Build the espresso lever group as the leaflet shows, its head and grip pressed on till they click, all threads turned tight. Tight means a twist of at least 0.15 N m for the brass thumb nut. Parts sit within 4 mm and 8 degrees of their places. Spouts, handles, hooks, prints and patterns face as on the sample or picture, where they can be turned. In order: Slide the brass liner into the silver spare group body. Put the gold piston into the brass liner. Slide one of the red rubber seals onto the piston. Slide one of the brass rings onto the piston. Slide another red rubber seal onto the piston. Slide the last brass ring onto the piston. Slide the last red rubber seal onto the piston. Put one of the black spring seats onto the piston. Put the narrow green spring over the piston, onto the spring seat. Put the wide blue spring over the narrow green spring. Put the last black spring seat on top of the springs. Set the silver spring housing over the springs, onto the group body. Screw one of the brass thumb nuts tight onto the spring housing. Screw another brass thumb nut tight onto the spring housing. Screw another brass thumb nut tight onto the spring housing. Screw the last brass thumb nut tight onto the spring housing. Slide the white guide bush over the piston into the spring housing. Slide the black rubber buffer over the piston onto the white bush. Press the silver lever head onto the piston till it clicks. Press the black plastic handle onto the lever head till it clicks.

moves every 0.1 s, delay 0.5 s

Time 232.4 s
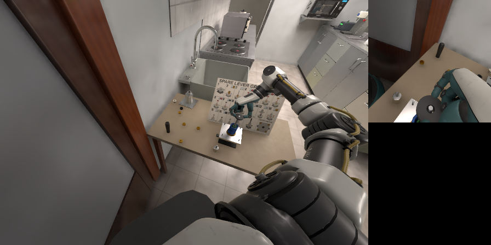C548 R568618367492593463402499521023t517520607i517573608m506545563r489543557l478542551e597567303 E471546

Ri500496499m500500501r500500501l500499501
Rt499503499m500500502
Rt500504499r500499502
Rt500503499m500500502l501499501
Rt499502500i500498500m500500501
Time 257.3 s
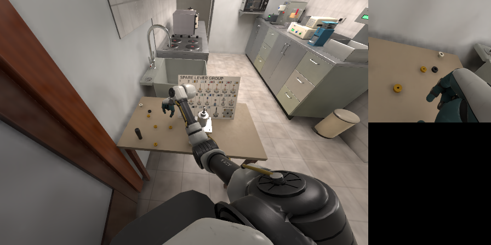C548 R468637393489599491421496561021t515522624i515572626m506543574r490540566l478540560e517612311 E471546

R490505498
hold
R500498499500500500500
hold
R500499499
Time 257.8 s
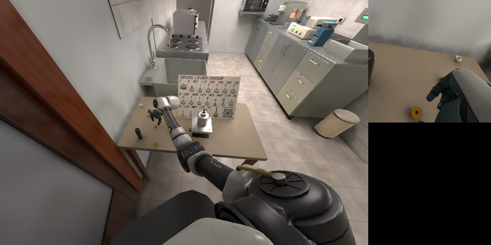C548 R448653391486598489423497563021t515521625i515572626m506543574r490540566l479539560e503610308 E471546

R500508499
R500518499
R500523498
R500520498
R500511499
R500503499
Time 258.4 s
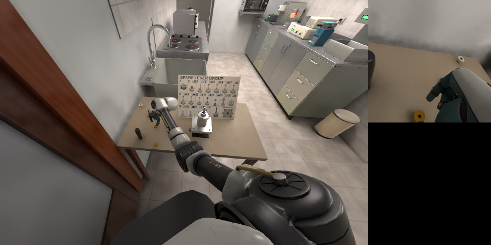C548 R447654391486598489423496564021t515521625i515572626m506543574r490540566l479539560e501609308 E471546

R500498499
hold
hold
Rt500506500i500494500
hold
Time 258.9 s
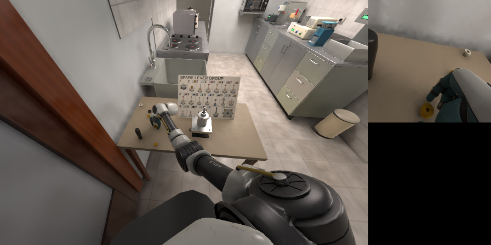C548 R447663390486598489423497564021t515521625i515572626m506543574r490540566l479539560e501609308 E471546

Ri500494500
Rt500505500i500494500
Rt500505500i500494500
Rt500505500i500493500
Rt500503499i500495499
Rt500507498i501492497m500500498r500500498l500500498
Rt501511497i502489496m500500497r500500497
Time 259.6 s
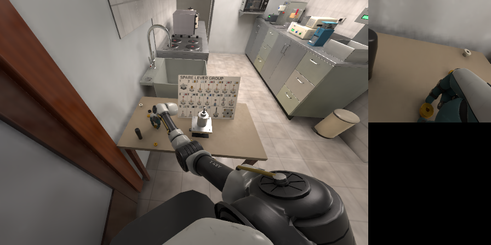C548 R447663390486598489423496564013t515527625i515566626m506543574r490540566l479539560e501609308 E471546

Rt501511497i502490497l501500497
R501493499t501513497i502489497m500500497r500500497
R502483500m500500497r500500497l501501497
R512477505m500500497
R527476511t500511497m500500497r500500497l500500498
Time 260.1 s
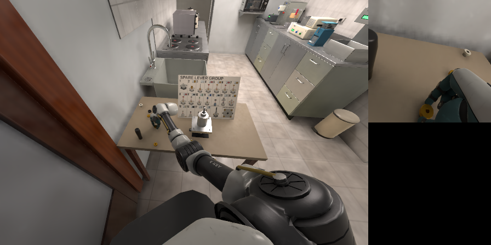C548 R447663390486598489423496564009t515528625i515562626m506544574r490540565l479539559e501609308 E471546

R541478517m500500497l500500498
R547478520t501511497m500500497r500501497l500500498
R548478521
R547478521m500500497r500501498l500501498
R547478520
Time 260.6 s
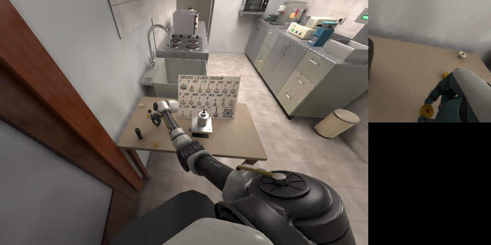C548 R450657392486598489423496564009t515530625i516563626m506544569r490540561l479540555e502610308 E471546

R549477521
R549478519m500501498r500501499l500501499
R549479518
R551480513
R552483506r499502499
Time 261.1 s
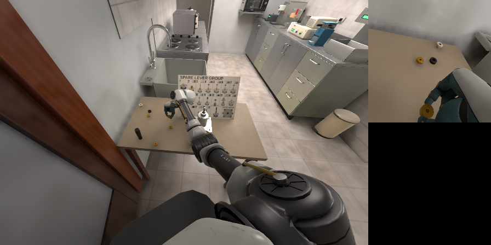C548 R473648402486598489423497564009t515530625i516563626m506544565r490541557l478541552e516607316 E471546

R553486496
R553490487
R552494479
R550497473
R548498470
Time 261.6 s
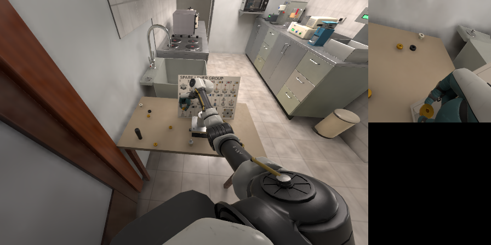C548 R498638411486598489423496564009t515530625i516563626m506545562r490542556l478542551e531600324 E471546

R547498470
R538501475
R524508484
R510511492
hold
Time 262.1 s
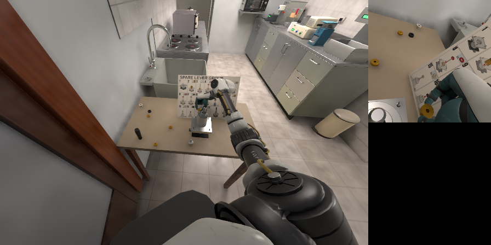C548 R524635403486598489423496564009t515530625i516563626m506545562r489543556l478542551e555601318 E471546

R500501499
hold
R500498498
R500498498
R500500498
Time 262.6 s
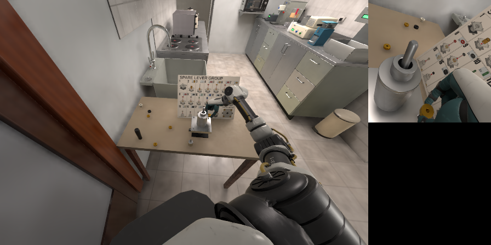C548 R537639395486598489423496564009t515530625i516563626m506545562r489543556l478542551e575598308 E471546

R499502499
R499505499
R499505499
R500506498
R500507498
